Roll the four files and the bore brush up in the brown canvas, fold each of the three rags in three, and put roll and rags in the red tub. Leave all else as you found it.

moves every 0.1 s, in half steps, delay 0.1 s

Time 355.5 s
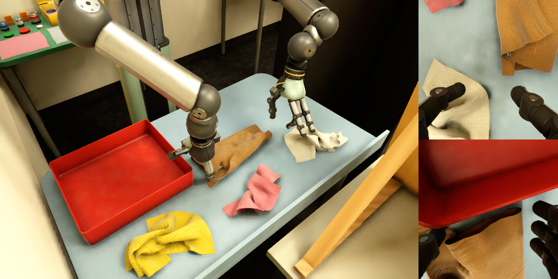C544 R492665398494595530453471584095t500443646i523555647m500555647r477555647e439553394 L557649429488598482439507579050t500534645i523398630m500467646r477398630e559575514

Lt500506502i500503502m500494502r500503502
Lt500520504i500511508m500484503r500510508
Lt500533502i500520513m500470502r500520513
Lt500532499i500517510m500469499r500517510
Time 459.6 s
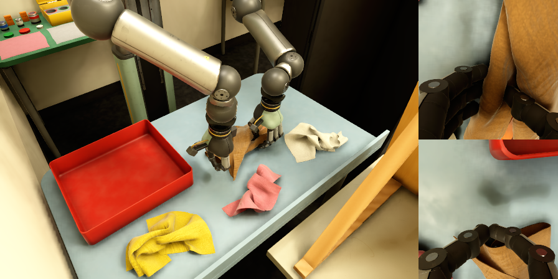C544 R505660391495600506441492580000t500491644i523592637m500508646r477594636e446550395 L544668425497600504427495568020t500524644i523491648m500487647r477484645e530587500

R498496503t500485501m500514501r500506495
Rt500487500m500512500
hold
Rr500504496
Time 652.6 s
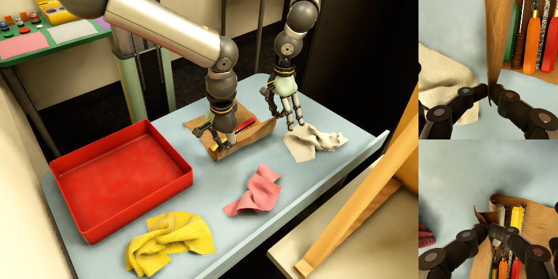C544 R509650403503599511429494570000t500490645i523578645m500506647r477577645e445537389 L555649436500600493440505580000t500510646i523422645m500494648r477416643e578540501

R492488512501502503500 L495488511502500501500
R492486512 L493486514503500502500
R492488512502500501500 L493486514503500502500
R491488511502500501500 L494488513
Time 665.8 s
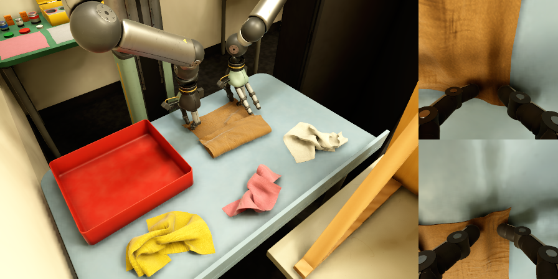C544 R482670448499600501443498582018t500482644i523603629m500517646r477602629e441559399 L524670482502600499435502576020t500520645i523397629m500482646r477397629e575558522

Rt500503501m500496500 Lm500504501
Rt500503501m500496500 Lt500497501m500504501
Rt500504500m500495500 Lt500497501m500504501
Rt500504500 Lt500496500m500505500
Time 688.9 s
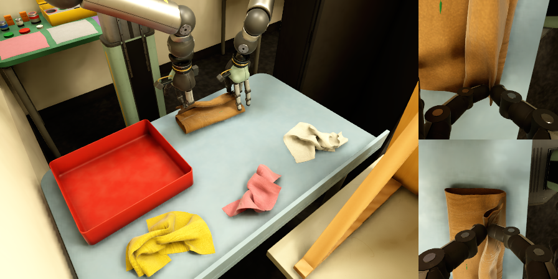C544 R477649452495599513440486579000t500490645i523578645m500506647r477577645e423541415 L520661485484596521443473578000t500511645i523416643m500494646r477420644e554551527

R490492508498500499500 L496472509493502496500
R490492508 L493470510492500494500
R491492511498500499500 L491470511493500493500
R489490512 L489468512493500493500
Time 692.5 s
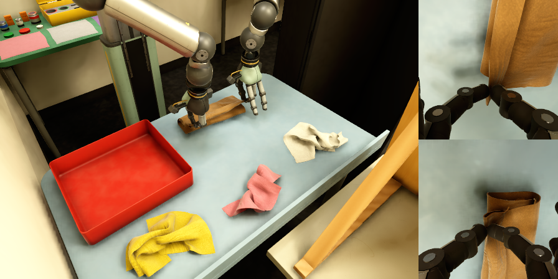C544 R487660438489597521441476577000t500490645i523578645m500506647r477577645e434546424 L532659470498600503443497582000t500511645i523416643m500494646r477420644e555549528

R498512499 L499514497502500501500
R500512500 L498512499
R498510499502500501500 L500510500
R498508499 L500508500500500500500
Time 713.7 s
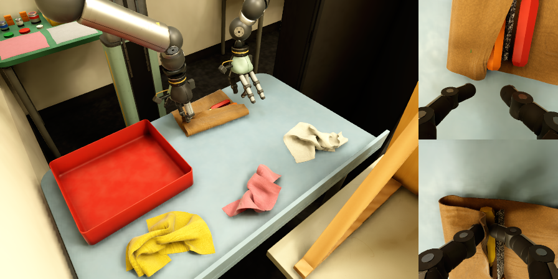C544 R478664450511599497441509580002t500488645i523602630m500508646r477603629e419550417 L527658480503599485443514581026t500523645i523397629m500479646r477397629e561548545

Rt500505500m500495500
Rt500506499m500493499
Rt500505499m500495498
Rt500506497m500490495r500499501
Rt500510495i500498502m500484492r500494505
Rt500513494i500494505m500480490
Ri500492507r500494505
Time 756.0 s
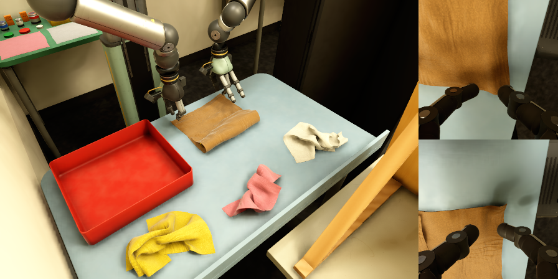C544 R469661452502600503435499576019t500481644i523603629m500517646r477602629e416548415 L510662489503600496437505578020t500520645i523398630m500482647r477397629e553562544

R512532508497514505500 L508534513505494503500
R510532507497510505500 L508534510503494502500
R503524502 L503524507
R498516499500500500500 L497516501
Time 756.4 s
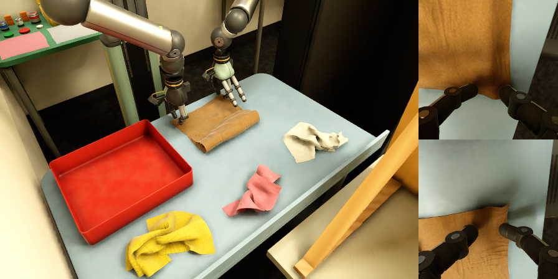C544 R471668453498600501440498580021t500480645i523603629m500519647r477602629e420552419 L511668491501600499435502576022t500521645i523398630m500481647r477397629e552564545

R496510499 L496510499
L497504501
R497502501
Rt500499501
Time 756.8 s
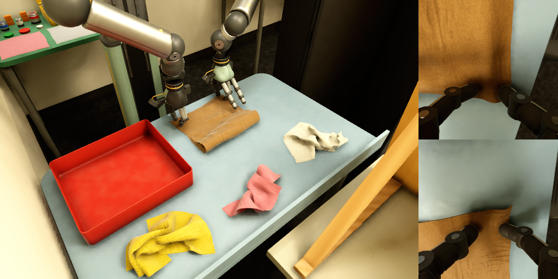C544 R470670453499600501440498580021t500480644i523603629m500519646r477602629e420554420 L511670491501600499435502576021t500520644i523398630m500481647r477397629e551565545

hold
Rt500500501m500499500 Lt500500501m500502500
Rt500504500m500495500 Lt500497501m500505500
hold
Rt500504500m500495500 Lt500496500m500505500
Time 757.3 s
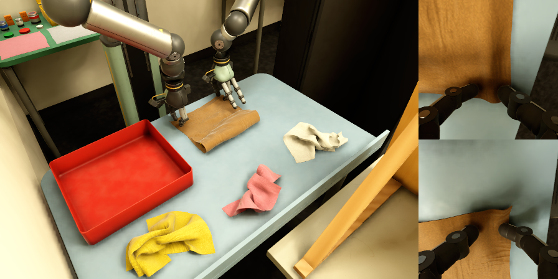C544 R470670453499600501440498580021t500480645i523603629m500519646r477602629e420554420 L511670491501600499435502576020t500520644i523398630m500482647r477397629e551565545

Rt500504500m500495500 Lt500496500m500505500
Rm500495500 Lt500496500m500505500
Rt500504501m500495500 Lt500496501m500505500
Rm500495500 Lt500496501m500506500
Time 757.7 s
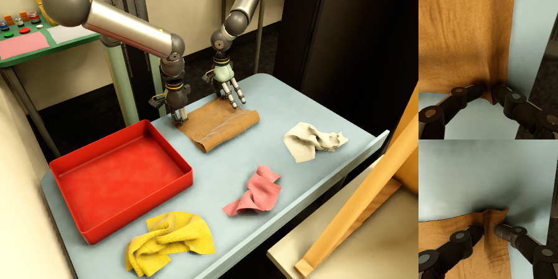C544 R470670453499600501440498580010t500485644i523603629m500513647r477602629e420554420 L511670491501600499435502576009t500515644i523398630m500488647r477397629e551565545

Rt500504500m500495500 Lt500496501m500506500
Rt500505500m500495500 Lt500495500m500506499
Rt500505500m500495500 Lt500495500m500507499
Rt500505500m500494500 Lt500499500m500503499
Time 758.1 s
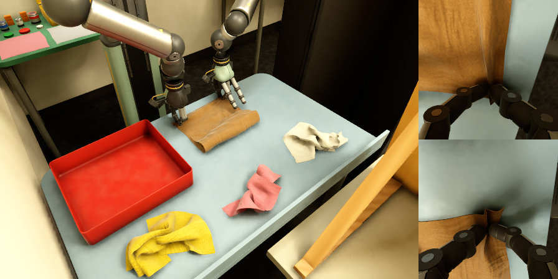C544 R471669453499600501440498580001t500488645i523603629m500508647r477602629e420554420 L511670491501600499435502576001t500511645i523398630m500492647r477397629e551565545

Rt500500499m500493499 Lt500495498m500509496r500501501
Rt500505498i500499501m500492497r500499501 Lt500491496i500503502m500515493r500504504
Rt500510496i500496503m500487493r500495504 Lt500489495i500507505m500518491r500506505
Rt500513495i500494505m500483491r500494505 Li500508507r500507505
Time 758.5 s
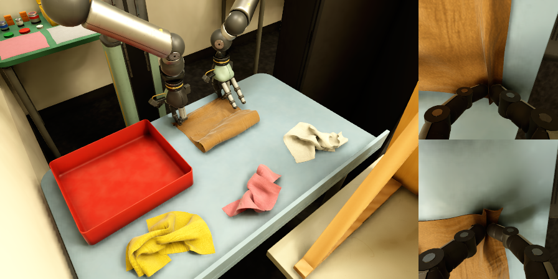C544 R470669453499600502440498580000t500488645i523602629m500506648r477602630e420554420 L511670491501600498435502576000t500510645i523401632m500493647r477399631e551565545

Ri500494505r500494505 Li500506504r500506505
Ri500494505r500494505 Li500503502r500507505
Ri500494505r500494505 Li500503502r500507504
Ri500493505r500493505 Li500506503r500507504
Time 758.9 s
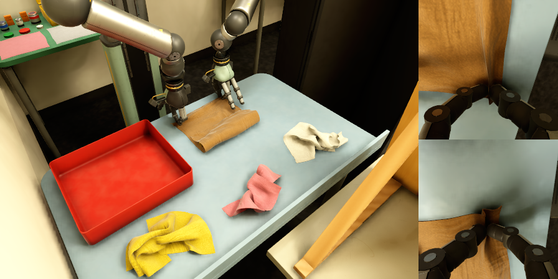C544 R471669453499600501440498580000t500489645i523595635m500506647r477595636e420554420 L511670491501600499435502576000t500510645i523409639m500493647r477408638e551565545

Ri500493504r500494504 Li500505503r500507504
Ri500493504 Li500504502r500507504
Ri500493504r500496502 Li500505503r500507504
Rt500514494i500493504m500481490 Lt500488494i500504502m500520490r500506503
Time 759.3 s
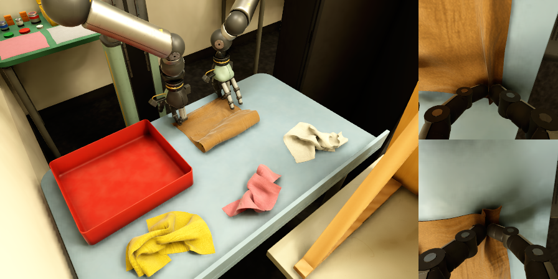C544 R471669453499600501440498580000t500489645i523587640m500506647r477588640e420554420 L511670491501600499435502576000t500510645i523415642m500493647r477416642e551565545

R495500504t500516492i500493504m500477487r500496502 L498500503500504500500t500485493m500524487
R494496506t500517492i500494503m500476487r500496502 L497494505500508500500i500502501m500525487r500503501
R493492507r500495502 L497490505t500484492i500502501
R492490509r500496502 L494488506i500502501
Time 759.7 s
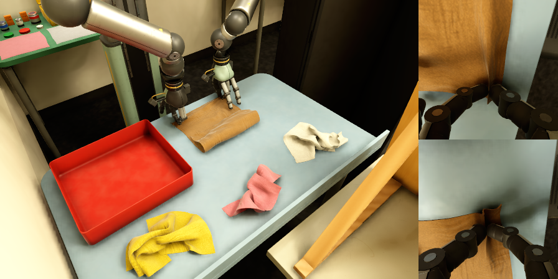C544 R470669454499600501440498580000t500489645i523579645m500505647r477583643e420554420 L511669491501600499438502578000t500510645i523419644m500493647r477422645e551564545

R491492511r500496502 L492492509
R488496514r500497501 L489498512
R487500516 L488500514i500501500
R486500517 L488498514
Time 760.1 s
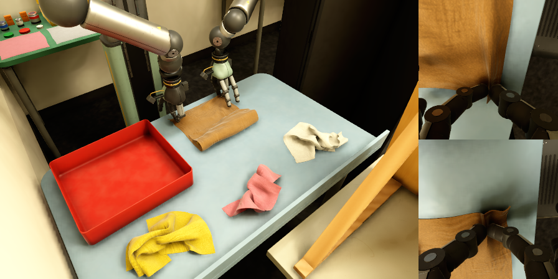C544 R468668456499600502440498580000t500490645i523578645m500505647r477578645e419553420 L509668493501600499438502578000t500510645i523420645m500493647r477422645e551564547

R485498519 L488498514i500501500
R484498521 L488500514i500501500
R484500521e500500500 L487500516e502498501
R482500519 L486498517
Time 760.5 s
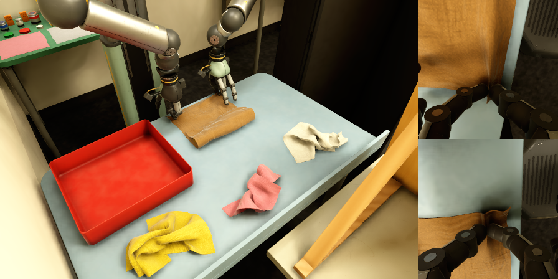C544 R466668459499600502440498580000t500490645i523578645m500505647r477578645e418554420 L507668496501600499438502578000t500510645i523422645m500493647r477422645e551565548

R484498521 L487498516
R483498522 L486500517
R482500519 L486500517
R481500521 L486498517
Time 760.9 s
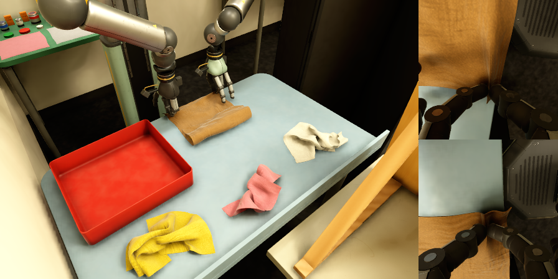C544 R463668464499600501440498580000t500490645i523578645m500505647r477578645e418555420 L505668499501600498438502578000t500510645i523422645m500493647r477422645e552565549

R484498521 L487498516
R486498517 L489498512
R487500516 L491500511
R488500514 L491500511
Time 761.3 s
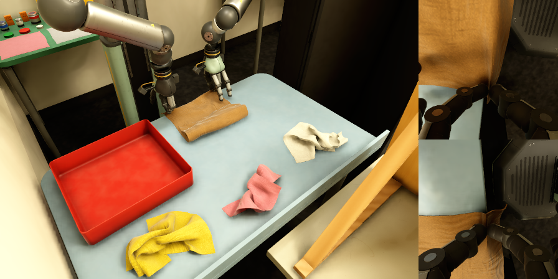C544 R459668468499600502440498580000t500490645i523578645m500505647r477578645e417556420 L502668502501600498438502578000t500510645i523422645m500493647r477422645e551565551

R491500511 L491498511
R492498509 L493498507
R493498507 L494500506
hold
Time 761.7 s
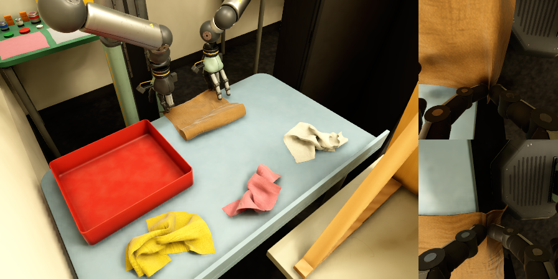C544 R457668470499600502440498580000t500490645i523578645m500505647r477578645e416557421 L501668504501600499438502578000t500510645i523422645m500493647r477422645e551566552

hold
L499498502
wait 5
R499490502 L499490497
R500478500502500501500 L502478497
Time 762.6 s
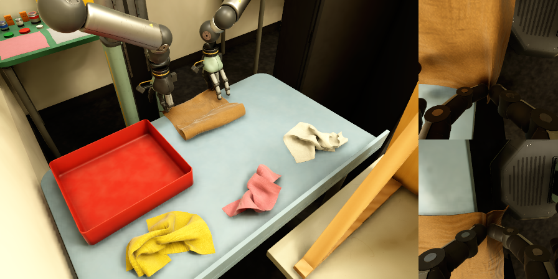C544 R457668470499600502440498580000t500490645i523578645m500505647r477578645e416557421 L501668504501600499438502578000t500510645i523422645m500493647r477422645e551566552

R502470494 L503470495
R503466492503500502500 L504466493
R506460492 L507460490
R509456487502500501500 L509456487e512480482
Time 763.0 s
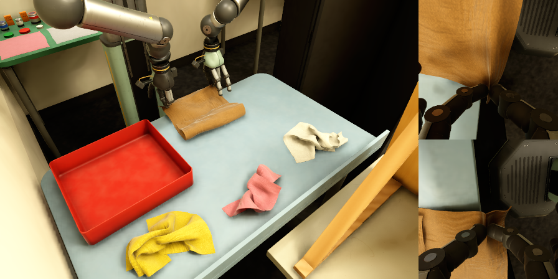C544 R458662469498600503440496580000t500490645i523578645m500505647r477578645e416554419 L502663503501600498438502578000t500510645i523422645m500493647r477422645e552564552

R511456483502500501500 L512456482e513478477
R516456479503500502500 L514454478
R519456474 L517454475
R520456470502500504500 L519456472e514468471
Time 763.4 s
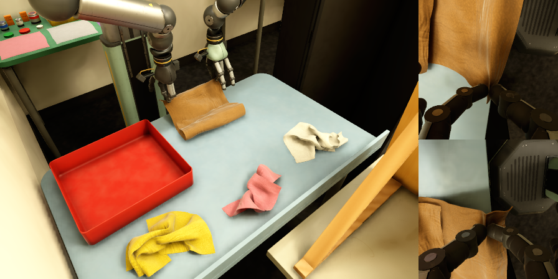C544 R461652465497600505440494580000t500490645i523578645m500505647r477578645e416548416 L505652499501600498438502578000t500510645i523422645m500493647r477422645e555559548

R522460467 L522460467e517458463
R526464464503500502500 L524462463e518454462
R528470461503500502500e508468491 L527468463e514454464
R526474460 L528474461e513454466
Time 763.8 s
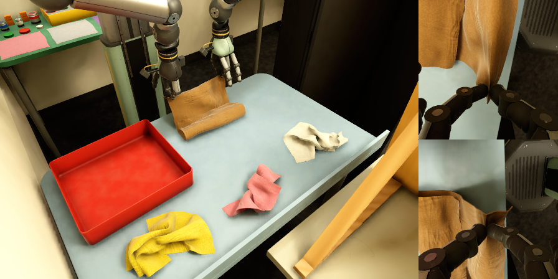C544 R467643457495600507440491580000t500490645i523578645m500505647r477578645e417542413 L511644491501600498438502578000t500510645i523422645m500493647r477422645e559551542

R528478461502500501500 L528478458e509460468
R528482461503500502500 L528482461e505472474
R525488466 L525488466e501484484
R522492471 L519492472e499492487
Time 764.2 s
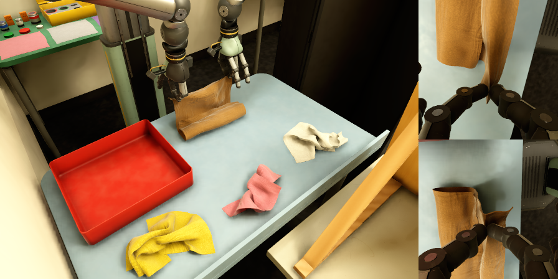C544 R473639449493599509440488579000t500490645i523578645m500505647r477578645e420537412 L517640482501600499438502578000t500510645i523422645m500493647r477422645e561543536

R515496477500500500500 L515494477e499494490
R511498483 L511496483
L506498492
hold
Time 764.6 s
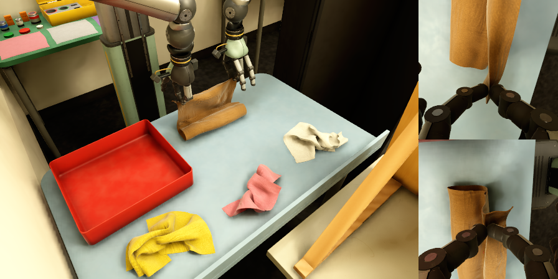C544 R477639444493599510440488579000t500490645i523578645m500506647r477578645e421535412 L521639478501600499438502578000t500510645i523422645m500493647r477422645e561542533

R497498501
hold
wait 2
R501496496 L502494497502500501500
R505494489 L507490490503500502500
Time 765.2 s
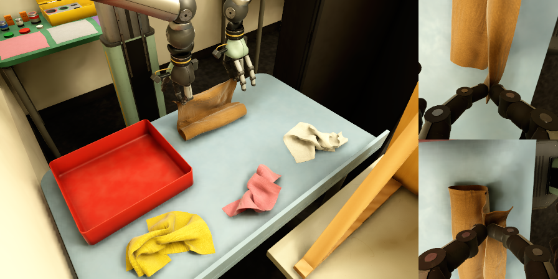C544 R477639444493599510440488579000t500490645i523578645m500506647r477578645e421535412 L521639478501600499438502578000t500510645i523422645m500493647r477422645e560542533

R513496480502500501500 L514492478505500503500
R518502473503500502500 L520500470507500504500
R524512463503500502500 L524510463508500506500
R528520461505500503500 L528518461507500507500
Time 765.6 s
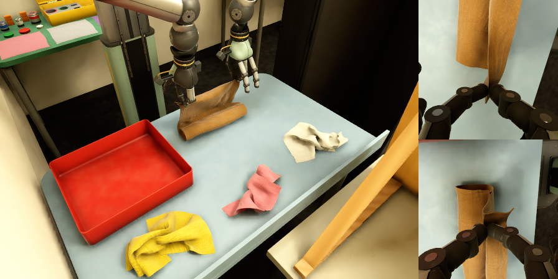C544 R480639440492599511441487579000t500491645i523578645m500505647r477578645e423534413 L524638473498600502438497578000t500510645i523422645m500493647r477422645e560541530

R528528461505500503500 L528526461507500507500
R524534463503500502500 L526532464510500507500
R520538470503500502500 L523536469510500507500
R515538477505500503500 L517538475508500506500
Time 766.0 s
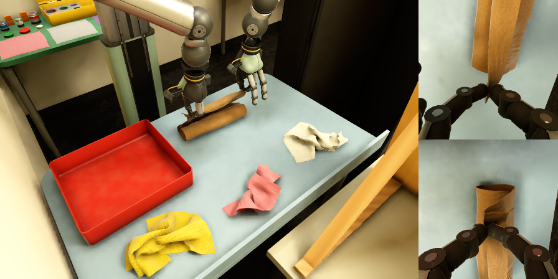C544 R486645431489598514441482579000t500491645i523578645m500506647r477578645e430537417 L530644465493599509438488578000t500510645i523422645m500493647r477422645e555542521

R512540482 L512538482507500504500
R508540488503500502500 L509538487505500503500
R504536493 L506536492505500503500
R502534497502500501500 L502534497505500503500
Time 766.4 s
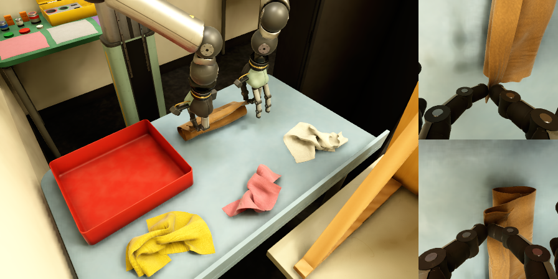C544 R489654427487597518441478578000t500491645i523578645m500506647r477578645e438542425 L534653460489598515439481577000t500510645i523422645m500493647r477422645e548546513

R498528499 L498528499503500502500
R496522502 L496522502
R496512502 L498512503
hold
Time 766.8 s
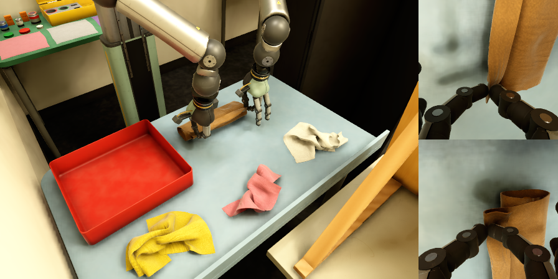C544 R490660426486597519442476578000t500491645i523578645m500506647r477578645e442547431 L534659459486597518439477576000t500510645i523422645m500493647r477422645e542550508

R496498502
hold
hold
R497500501 L498500499
R498502499t500512495i500506497m500482491r500506497 L501502498498500499500t500488494i500494497m500519490r500494497
